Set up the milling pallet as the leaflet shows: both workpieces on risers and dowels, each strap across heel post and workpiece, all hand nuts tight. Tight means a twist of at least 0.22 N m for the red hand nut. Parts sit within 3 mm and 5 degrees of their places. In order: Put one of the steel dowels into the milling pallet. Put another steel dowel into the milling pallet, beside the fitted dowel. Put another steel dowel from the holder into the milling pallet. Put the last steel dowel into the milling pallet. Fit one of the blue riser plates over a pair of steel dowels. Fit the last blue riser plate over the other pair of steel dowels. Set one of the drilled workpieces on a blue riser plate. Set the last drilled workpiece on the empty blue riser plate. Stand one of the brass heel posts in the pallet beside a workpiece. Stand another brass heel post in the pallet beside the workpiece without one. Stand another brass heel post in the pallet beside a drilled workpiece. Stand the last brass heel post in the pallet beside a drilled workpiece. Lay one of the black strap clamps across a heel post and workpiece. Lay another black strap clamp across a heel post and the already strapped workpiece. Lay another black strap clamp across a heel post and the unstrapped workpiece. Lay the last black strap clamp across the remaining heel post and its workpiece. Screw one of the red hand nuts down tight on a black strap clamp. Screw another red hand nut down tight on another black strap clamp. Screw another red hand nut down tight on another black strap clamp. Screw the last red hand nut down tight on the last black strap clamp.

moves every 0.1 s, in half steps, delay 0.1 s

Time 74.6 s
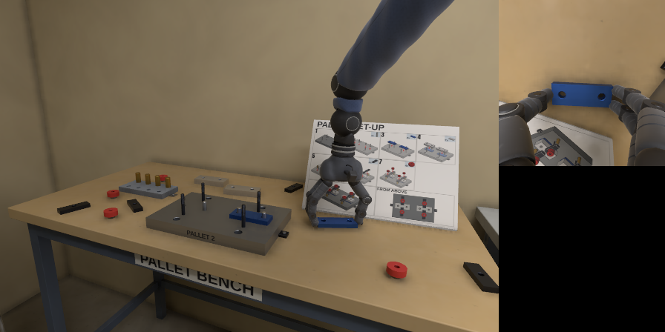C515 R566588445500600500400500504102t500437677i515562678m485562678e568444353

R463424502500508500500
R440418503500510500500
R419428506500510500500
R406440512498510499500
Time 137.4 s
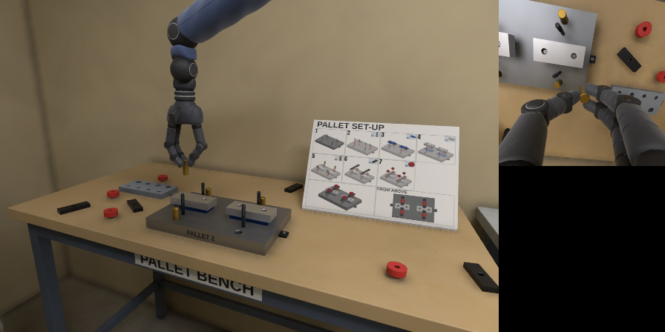C515 R461558477498600501406498534005t500486676i515513678m485513678e541430412

R560496410e561508411
R557496411e558508409
R557496411500500500500e555510402
R558496413e555510395
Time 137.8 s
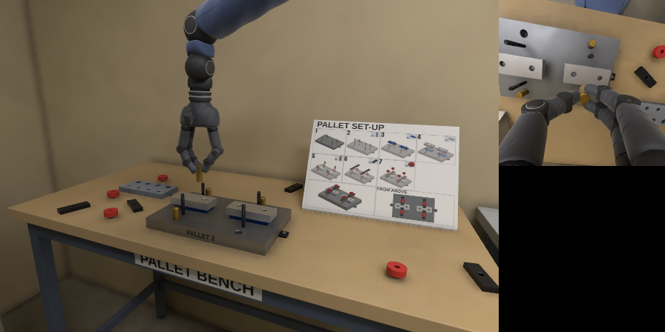C515 R473557458497600501406497534005t500486676i515513678m485513678e554431392

R559500412499500502500e552512388
R559504412
R558508413
R555518414
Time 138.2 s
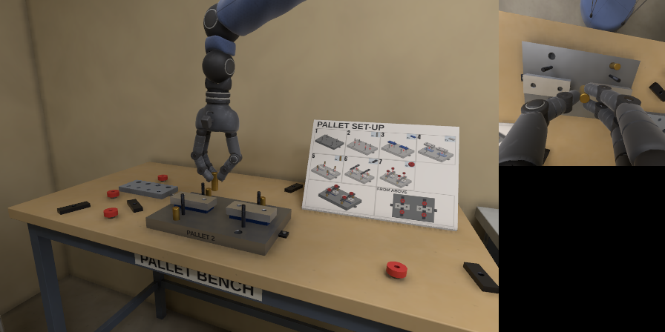C515 R488559437496600501406496534005t500486676i515513678m485513678e564434369

R552528422500500500500
R544538431
R532544449
R518544469499500502500
